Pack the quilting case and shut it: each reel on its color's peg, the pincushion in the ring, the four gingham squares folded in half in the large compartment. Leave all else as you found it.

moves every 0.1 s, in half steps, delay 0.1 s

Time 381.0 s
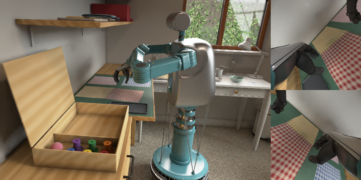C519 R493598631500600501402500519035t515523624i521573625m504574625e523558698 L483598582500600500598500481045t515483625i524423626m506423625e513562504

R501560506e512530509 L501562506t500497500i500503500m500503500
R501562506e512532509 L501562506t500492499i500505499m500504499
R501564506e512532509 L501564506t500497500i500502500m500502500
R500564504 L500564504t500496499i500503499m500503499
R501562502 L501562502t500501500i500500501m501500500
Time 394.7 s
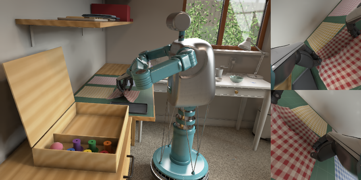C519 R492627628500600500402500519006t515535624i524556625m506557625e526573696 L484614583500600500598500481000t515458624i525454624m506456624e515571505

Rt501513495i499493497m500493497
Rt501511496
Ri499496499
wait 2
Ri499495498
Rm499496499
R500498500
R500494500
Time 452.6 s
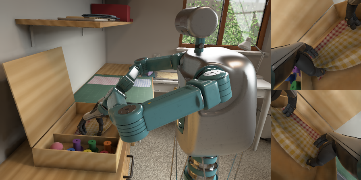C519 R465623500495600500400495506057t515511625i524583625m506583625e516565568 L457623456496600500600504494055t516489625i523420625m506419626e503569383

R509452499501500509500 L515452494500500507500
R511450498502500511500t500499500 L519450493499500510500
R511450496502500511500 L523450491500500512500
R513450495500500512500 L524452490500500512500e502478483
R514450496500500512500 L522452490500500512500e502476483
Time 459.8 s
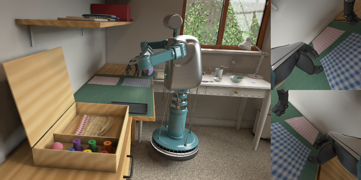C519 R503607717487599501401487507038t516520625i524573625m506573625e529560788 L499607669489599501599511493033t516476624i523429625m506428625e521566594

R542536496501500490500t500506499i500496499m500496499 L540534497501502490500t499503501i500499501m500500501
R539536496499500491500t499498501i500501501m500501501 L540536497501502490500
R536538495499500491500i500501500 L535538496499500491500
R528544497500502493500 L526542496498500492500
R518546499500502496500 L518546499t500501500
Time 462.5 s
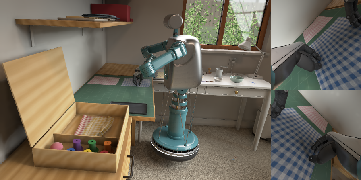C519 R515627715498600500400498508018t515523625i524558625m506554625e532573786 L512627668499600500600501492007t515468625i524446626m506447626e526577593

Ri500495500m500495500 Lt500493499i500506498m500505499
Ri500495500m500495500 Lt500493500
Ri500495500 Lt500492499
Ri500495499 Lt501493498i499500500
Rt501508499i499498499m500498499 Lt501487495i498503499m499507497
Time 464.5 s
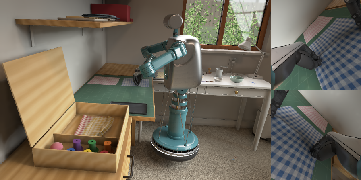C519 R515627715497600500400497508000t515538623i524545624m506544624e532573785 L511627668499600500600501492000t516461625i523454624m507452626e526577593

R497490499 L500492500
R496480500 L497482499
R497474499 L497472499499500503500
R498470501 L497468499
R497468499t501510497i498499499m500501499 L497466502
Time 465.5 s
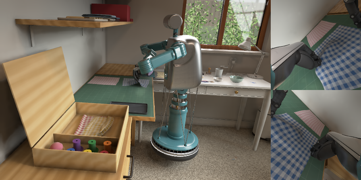C519 R514616715497600500400497508000t516539623i524549625m506548625e530567786 L511616668497600501600503492000t515461625i523454624m507452626e523572593

Rt500503499i499498499m500499499 L498498501
Rt501509497i498495498m500496498
hold
Rt500501500i500499500m500501500
R499500498t500499500i500500499
R497500495499500498500t500494501i501506501m500507501
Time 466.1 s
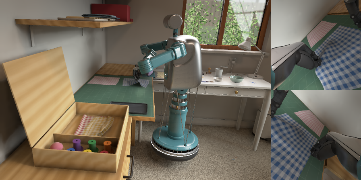C519 R514616715496600501400496508000t516540623i523549625m507548624e529567785 L510616668497600500600503492000t515461625i523454624m507452626e523571594

R498500492500500496500t500486501i502517502m501518502
Rt500482501i502525501m500523501
R501500497t500484500i501521500m500520500
Ri499514499
Ri499506499
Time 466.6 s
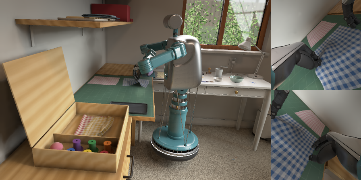C519 R514616714498600500400498508032t515522625i525569626m507570625e529567784 L510616668497600500600503492000t515461625i523454624m507452626e523571594

hold
hold
R500504500
R499510498
R500516496499500498500
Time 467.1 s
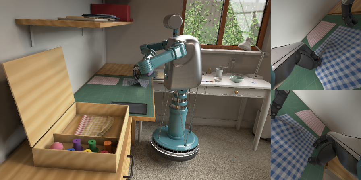C519 R514616714498600500400498508042t515518624i524575625m507575625e529567784 L510616668497600501600503492000t515461625i523454624m507452626e523571594

R499520494
R498522492500500496500
R498524492
R498526497
R499528498
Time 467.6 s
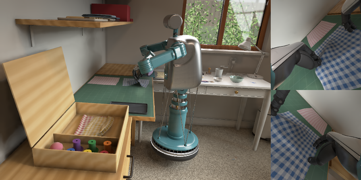C519 R513621712501600500400501508042t515518624i524575625m507575625e529570783 L510616668497600500600503492000t515461625i523454624m507452626e523571594

R500524500
R500518500
R500512500
R500508500e500498500
R500504500e497494499
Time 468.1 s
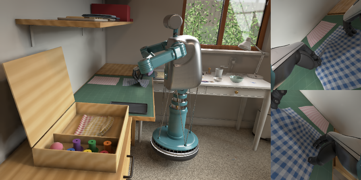C519 R513627712501600500400501508042t515518624i524575625m507575625e530573783 L510616668497600500600503492000t515461625i523454624m507452626e523571594

hold
hold
hold
Rt500505500i500495500m500496500
hold
Rt500505500i500495500m500495500
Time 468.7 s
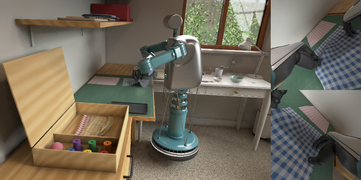C519 R513627712500600500400500508041t515519624i524574625m507574625e530572783 L510616668497600500600503492000t515461625i523454624m507452626e523571594

R502504499t500504500i500495500m500495500
Rt500503500i500494500m500495500
Rt500503500i500494500m500495500
Rt500503500i500493499m500495500
Rt500503500i500493499m500495500
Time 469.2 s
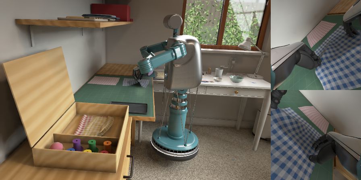C519 R513627712500600500400500508028t516525624i524569626m507566625e530572783 L510616668497600500600503492000t515461625i523454624m507452626e523571594

Rt499504500i500493499m500495500
Ri500495500m500495500
Rt500504500i500495500m500495500
Rt500505500i500495500m500495500
Rt500505500i500494500m500495500
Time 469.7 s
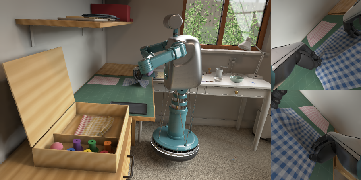C519 R513627712500600500400500508016t515529624i524562626m507559625e530572783 L510616668497600501600503492000t515461625i523454624m507452626e523571594

Rt500505500i500494500m500495500
R503504501t500505500i499493500m500495500
Rt500505500i499499499m500495500
Rt500505500m500495500
Rt500505500m500495500
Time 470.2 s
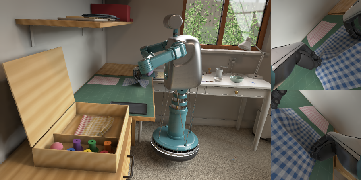C519 R513627712500600500400500508003t515536625i524557626m507551625e530572783 L510616668497600501600503492000t515461625i523454624m507452626e523571594

Rt500506500
Rt500507499m499499499
Rt500506499m499497499
Rt500510496i500497499m499493497
Rt501515494i499494498m499490496
Rt501518493i499493498m498489495
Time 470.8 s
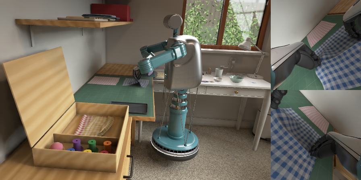C519 R513627712500600500400500508000t516539625i524557625m507550626e530572783 L510616668497600501600503492000t515461625i523454624m507452626e523571594

hold
hold
hold
hold
hold
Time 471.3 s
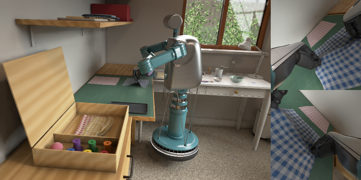C519 R513627712501600500400501508000t517546623i523554624m504546625e530572783 L510616668497600500600503492000t515461625i523454624m507452626e523571594

hold
R501496502 L499494498499500503500
R499488503500500500500 L499486498
R498474501499500503500 L497478499
R497464499500500504500 L497472499501500502500t502483494i498505498
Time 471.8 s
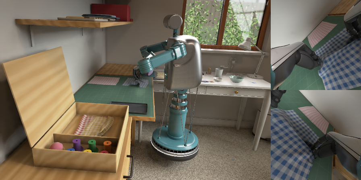C519 R513625712500600500400500508000t516548622i524555625m504542623e530572783 L510614668496600500600504492000t515460624i523454624m506455624e522571594

R496458500501500506500 L496466500500500504500
R497454502501500506500 L491462501e489474504
R495452503501500506500 L489462502499500503500t500497499i500497500m500496500e489472504
R492452502501500506500 L488462500500498504500m500495501e492476502
R491454501500500504500m501501498 L488462500500498504500t500496499m500497500
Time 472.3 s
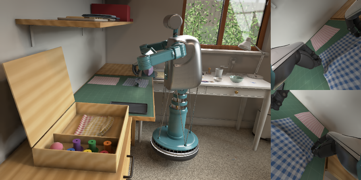C519 R512613713495600501400495508000t516548622i524555625m504542623e528567783 L508604668493600500599507492000t516460625i524452625m506453624e520565594

R489454502500498504500 L487462501500500504500t500493498i499500500m500500499
R486454504500498507500t500502499i499498499m501504500e495466503 L483464503500500504500t500496499i500499500m500499500e493466500
R483454503500500507500t499496501i499500500m501505502e493452504 L482464501500500507500e493454500
R483454503500500504500i499500500e493446504 L481464499500498507500e495460499
R483456503500500504500i500499500m500504502e496454505 L479466501500498504500
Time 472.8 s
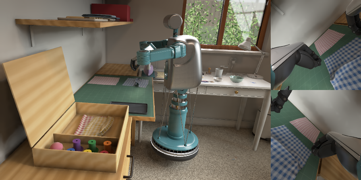C519 R508601713489599501401489507000t517548622i523557625m506545623e526558783 L504594668487599501599513493000t515459625i523452625m506451624e518557595

R480456502501498506500i500499500 L478468502500500504500i501499500
R479456503501498506500t499497501 L479468503501500506500
R479458503500500504500 L478468502501500506500t500497498i501498500
R477460504500500504500 L476470503500500504500
R474462504500500507500t499497500 L472470503500500504500t499497499
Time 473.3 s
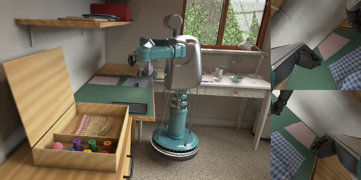C519 R503589714485599501401485506000t517547622i524557626m505546623e526549785 L498585668483598501598517494000t515460624i524452625m506451624e518552595

R472464503 L472470503500500504500i500498500m500501500
R469464502500500504500 L472474503500500504500t500496499
R465466504501500506500t499497501m500504502e505474504 L470474501500500504500
R465468504500500507500i500498499 L469474502500500504500
R465468504 L469474502500500504500
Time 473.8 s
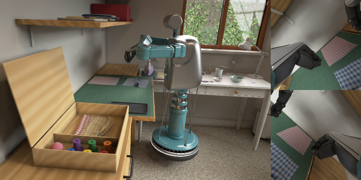C519 R494579715479598502402479506000t517546622i524557626m505546623e527543786 L489578669479598501598521494000t515460624i523452625m506451624e518548595

R463470503500500504500 L470476504500500504500
R463470503501500506500 L470476504500500504500
R469474502 L473478502500500504500i501498500e499484503
R475480501500500504500 L479482501500500504500t500497499i501498500
R482486501 L486486499
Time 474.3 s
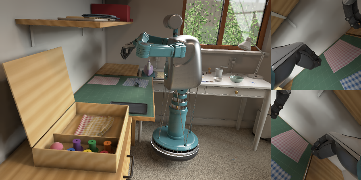C519 R485572716476597502403476506000t517546622i524556625m505547624e528540787 L482571670476597501597524494000t515460624i524452625m506451624e517545596

R488490500499500503500 L489492502
R494494501 L496496500
hold
hold
hold
hold
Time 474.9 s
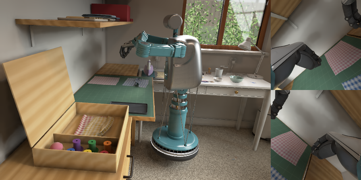C519 R482570716474597502404474506000t517546622i524556625m505547624e528539787 L480570670475597502597525494000t515460624i524452625m506452624e517543596

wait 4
Lt499497498
hold
hold
R506508499499500498500t499495501i500501500m500505502 L504508500t499499499i502494501m500497500
R513516499t498485502i501509501m500516503 L511516498499500498500t499510501i503485503m501486502
R521528499500502496500t498473502i501516500m500522502 L518528499500502496500t499521501i502473502m501475502
R528538497499502491500t499474501i500519500m500522500 L524538497500502493500t500524501i502473501m500475501
R535546496499502491500m500518500 L530546496499502491500i500481499m500483499
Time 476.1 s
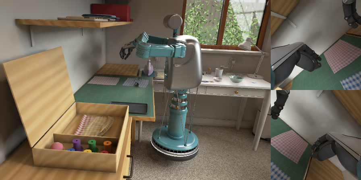C519 R485573716476597501403476507014t516533624i525564626m505561626e528541787 L482573670476597502597524493014t514469624i526441628m507439626e518545595

R538548498499504491500m501511500e498516497 L533550497498504489500i499490498
R538550498498504489500m501505500 L533550497498504489500t501502500
R538550498498504489500 L534550494499502491500i499499499
R538554498500502488500 L534552494498502489500
R539552496500502488500t500501500 L533552497498504489500i499501500e505520492
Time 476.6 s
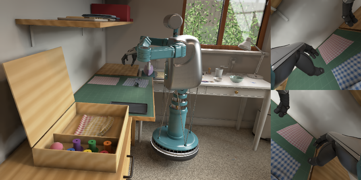C519 R495586715485599501402485510047t515515624i524577625m506578626e527547786 L491586669484599501598516491048t515485625i525422626m507422625e519552593

R539550496499504491500 L533550497498504489500t500499500
R540550497499504491500 L535550496498504489500
R538550498498504489500e498518492 L535550496501504490500
R536550498498502489500e497500495 L533550497501502490500
R533544497499502491500e496502493 L527544495499502491500
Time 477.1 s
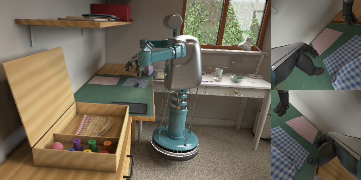C519 R506600715494600500401494513046t516516624i524577625m506578626e526554784 L501600668494600501599506487047t515484625i524422626m507422625e521559591

R527536498500502493500 L522536498499502494500
R521526499501502495500 L517526497499502494500
R512516500500502496500 L511516498
R504506500
hold
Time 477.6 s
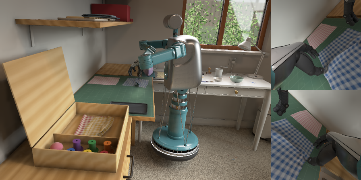C519 R513609714500600500401500515046t516516624i524577625m506578626e525557782 L506609667500600500599500486047t515484625i524422626m507422625e522563590

L500500500
hold
L500502500t500498500i500502500m500502501
L503508501500498500500t500495499i500503499m500502500
L504516502500496500500t500498500i500501500
L505528501500494500500
L507538500500492500500
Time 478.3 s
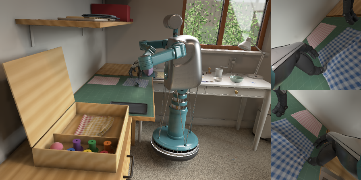C519 R513609714500600500401500515046t516516624i524577625m506578626e525557782 L507611667500600500599500487041t515481624i524425625m507424625e522565591

L510546501500490500500e502524511
L510550501500492500500
L505546501500496500500
L503538501500498500500
L500526500
